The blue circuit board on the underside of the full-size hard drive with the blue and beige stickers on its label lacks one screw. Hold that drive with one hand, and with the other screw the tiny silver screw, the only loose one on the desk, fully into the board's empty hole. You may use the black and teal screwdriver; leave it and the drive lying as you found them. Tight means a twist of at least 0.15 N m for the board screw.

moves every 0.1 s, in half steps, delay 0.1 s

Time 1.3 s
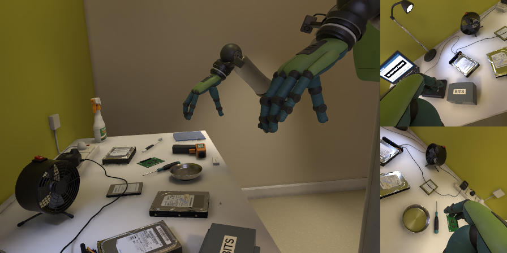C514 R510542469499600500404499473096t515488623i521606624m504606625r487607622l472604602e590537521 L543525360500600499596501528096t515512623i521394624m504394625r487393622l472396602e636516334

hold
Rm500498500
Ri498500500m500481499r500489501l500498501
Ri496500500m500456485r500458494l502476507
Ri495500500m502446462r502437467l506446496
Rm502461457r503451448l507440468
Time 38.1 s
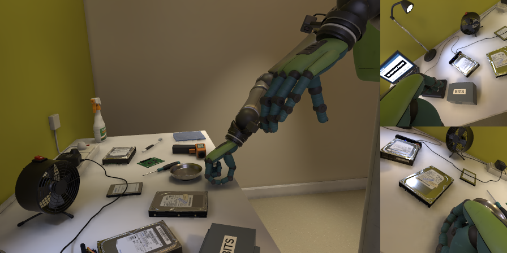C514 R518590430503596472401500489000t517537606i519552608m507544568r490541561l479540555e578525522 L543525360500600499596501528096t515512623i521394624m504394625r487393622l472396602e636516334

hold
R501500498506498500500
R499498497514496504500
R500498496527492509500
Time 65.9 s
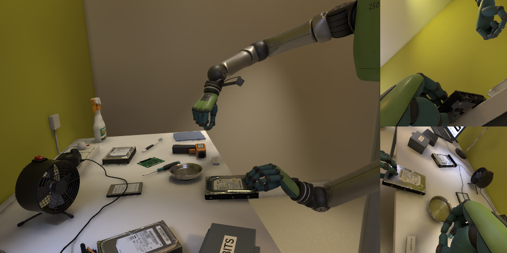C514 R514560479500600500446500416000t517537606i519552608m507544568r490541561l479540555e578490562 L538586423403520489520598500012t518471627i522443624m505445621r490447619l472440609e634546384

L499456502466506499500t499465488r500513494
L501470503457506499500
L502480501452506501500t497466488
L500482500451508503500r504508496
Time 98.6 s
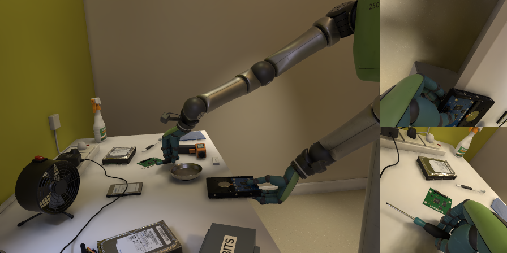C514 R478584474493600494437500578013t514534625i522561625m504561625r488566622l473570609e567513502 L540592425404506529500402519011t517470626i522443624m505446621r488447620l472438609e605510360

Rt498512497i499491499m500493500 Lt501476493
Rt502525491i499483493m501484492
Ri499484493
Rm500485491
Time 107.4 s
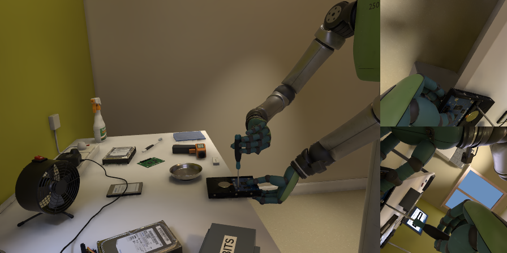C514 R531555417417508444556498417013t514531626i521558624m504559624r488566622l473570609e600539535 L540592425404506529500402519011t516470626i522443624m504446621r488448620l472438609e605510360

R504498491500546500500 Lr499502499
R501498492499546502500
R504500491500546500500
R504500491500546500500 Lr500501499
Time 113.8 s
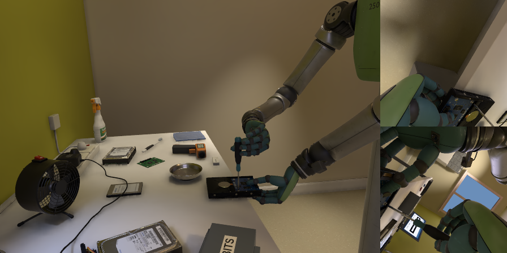C514 R531557418421508439561498421013t513531626i521558624m503559624r488566622l473570609e601541532 L540592425404506529500402519011t516470626i522443624m504446621r487448620l472438609e605510360

R504506495500546500500 Li500509497r501502500
R502504494500546500500
R503504493500546500500 Lr502501498
R503506493500546500500 Lr502499499
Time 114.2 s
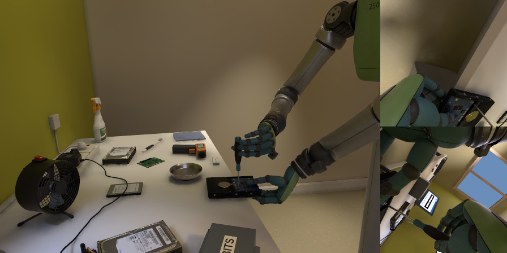C514 R531557417405508468532498405013t513530626i521557624m504558623r488566622l473570609e602541532 L540592425404506529500402519011t516470626i522443624m504446621r488448621l472438609e605510360

R505506493502546501500e519524449 Lm500505497r501498499
R502506494503542499500 Lr500499499
R502506496501532498500 L500504500r498500499
R502506496500522500500 Lr499501500
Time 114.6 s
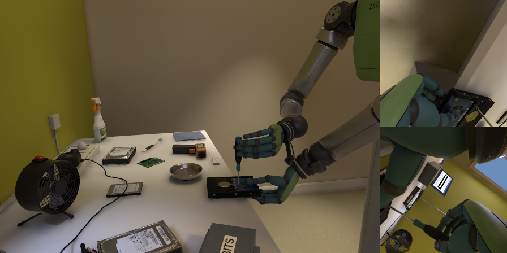C514 R531557417400508498501498400013t513530626i521557624m504558623r488566622l473570609e604545523 L540592425404506529500402519011t516470626i522443624m504445621r489446619l472438609e605510360

hold
hold
R499504502501502498500
hold
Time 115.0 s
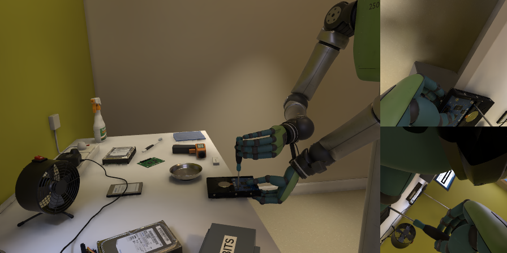C514 R531558417400508505495498400013t513530626i521557624m504558623r488566622l473570609e607547518 L540592425404506529500402519011t516470626i522443624m504446621r488447620l472438609e605510360

Lr500502501
hold
R498502504500496500500
R498500504500490500500 Lr500502499
R498500504500488500500 Lr500502498
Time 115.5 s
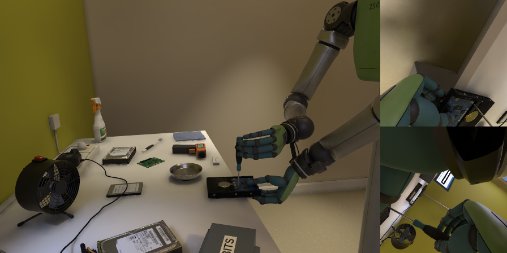C514 R531557417400508503497498400013t513530626i521557624m504558623r488566622l473570609e606547519 L540592425404506529500402519011t516470626i522443624m504446621r488448621l472438609e605510360

R498500504500484500500 Lr500501498
R497500507501472498500 Lr500500498
R497500507499462497500
R494500508498456499500
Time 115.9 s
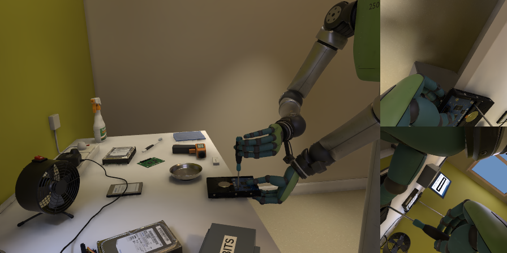C514 R531557417401508488512499401013t514530626i521558624m504558623r488566622l473570609e603544526 L540592425404506529500402519011t516470626i522443624m504446621r488447620l472438609e605510360

R495500507500454500500 Lm501505498r501501500
R495500507500454500500 Lr501501501
R497500507501452498500 Lr501502501
R497502507501452498500 Lr500503501
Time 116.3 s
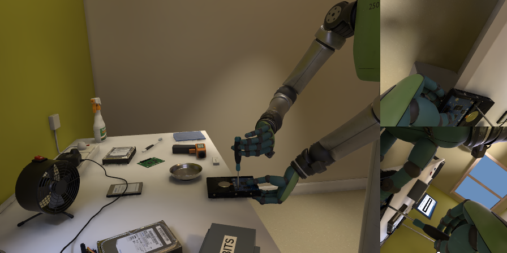C514 R531557417411508455545498411013t514530626i521558624m504558624r488566622l473570609e602541533 L540592425404506529500402519011t516470626i522443624m504445621r488447620l472438609e605510360

R494502508498452499500
R496500505498452499500
R494500504500450500500 Lr499501498
R492500503500452500500 Lr499499499
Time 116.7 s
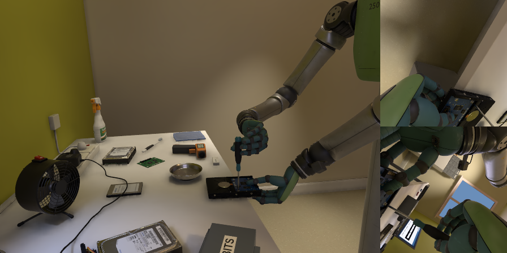C514 R531557418433508427574498432013t514531626i521558625m504559624r488566622l473570609e599540531 L540592425404506529500402519011t516470626i522443624m504445621r488448621l472438609e605510360

R492500503500452500500 Lt500475492r499497499
R492500503500452500500 Lr500498499
R493500501501450498500 Lr501500499
R494500500503452499500 Lr501501500
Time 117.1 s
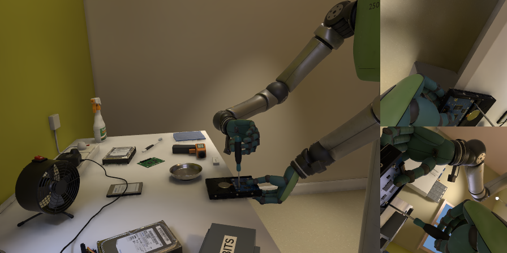C514 R530557419463508407593498463013t514531625i521559625m503559624r488566622l473570609e587534523 L540592425404506529500402519011t516470626i522443624m504445622r487446620l472438609e605510360

R493500501502456501500 Lr501502500
R496500500500468500500
R498500499500480500500 Lr500501500
R499502497502490501500
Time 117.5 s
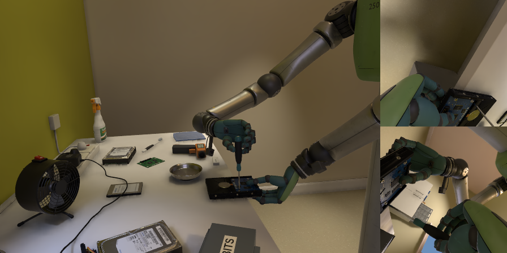C514 R530557419493508401600498493013t514531625i521559625m504559624r488566622l473570609e575524507 L540592425404506529500402518011t516470626i522443624m504445622r488447620l472438609e605510360

Lr499502501
R500502500
Lr500502500
Lr501502499
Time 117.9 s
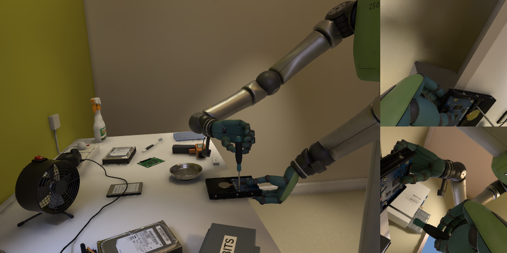C514 R530558418498508400600499498013t514531625i521559625m504559624r488566622l473570609e573522504 L540592425404506529500402519011t516470626i522443624m504445622r487448621l472438609e605510360

Lr502501498
Lr502499498
R500504500 Lr501498499
Lr500499499
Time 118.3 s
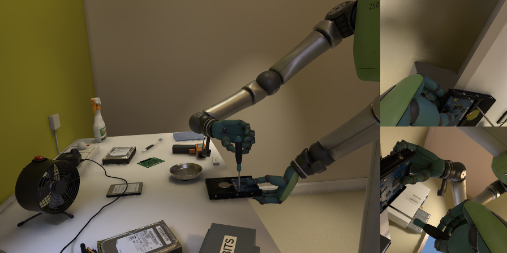C514 R530558418498508400600499497013t514531625i521559625m504559624r488566622l473570609e573522504 L540592425404506529500402519011t516470626i522443624m504445622r489447620l472438609e605510360

R500504500501506498500 Lr499501500
R503506499501514498500
R504506500500526500500 Lr499501501
R507506499500536500500
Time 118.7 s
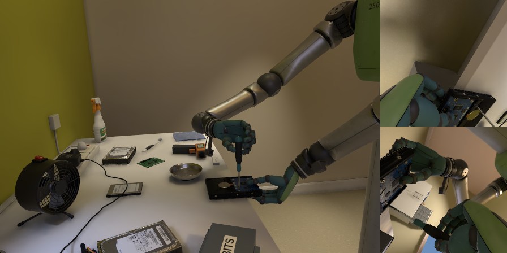C514 R530558418490508401599498490013t513531625i521559625m503559624r488566622l473570609e575524507 L540592425404506529500402518011t516470626i522443624m504445622r488447620l472438609e605510360

R506504500500542500500 Lr500501500
R507506499500544500500 Lr500501500
R507506499500544500500
R508506497500546500500 Lr500501500
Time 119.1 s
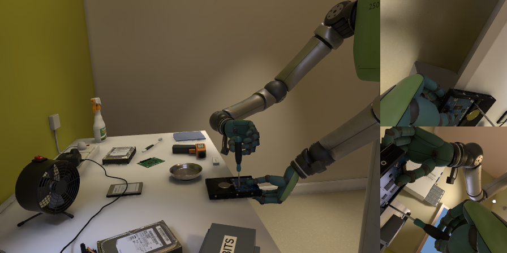C514 R530557418460508409592498460013t513531625i521559625m503559624r488566622l473570609e586533522 L540592425404506529500402519011t516470626i522443624m504445622r488447620l472438609e605510360

R506506496500546500500 Lt501475492r501502499
R506506496502546501500e557530524
R506506496502546501500 Lr501502498
R506506496500546500500
